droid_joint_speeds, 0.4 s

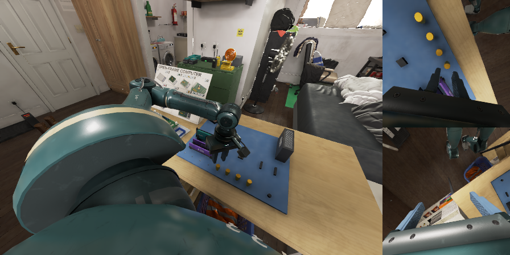R joints 113 67 -81 123 -65 109 -119, 329 -268 295, 1 1 -100, 0 100 1, 110. L joints 73 71 -82 130 80 -87 132, 336 272 75, 0 1 -100, -96 29 0, 28. Torso joints 379. Base. Head 57 40. Camera 75 71 497, 42 64 -64, 84 -54 0

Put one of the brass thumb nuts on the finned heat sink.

[0.00, 0.00, 0.00, 0.00, 0.00, 0.00, 0.00, 0.00, -0.05, -0.01, -0.03, -0.02, -0.06, 0.05, 0.00, 0.74, 0.000, 0.000, 0.000, 0.000, 0.00, 0.00]
